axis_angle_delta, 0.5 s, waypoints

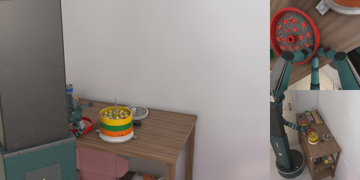R 198 -255 22, 28 -18 -94, -79 52 -33, 15, tips 0 -16 152, 13 8 153, -14 8 153. Base. Camera -1288 316 830, 80 -47 -37, -50 -86 0

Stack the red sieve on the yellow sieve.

position: 0.0 0.0 0.0; gripper: 0.0; thumb: 0.0 0.9 -0.3; index: -1.1 -0.6 -0.4; middle: 1.0 -0.6 -0.3
base: 0.0 0.0 0.0
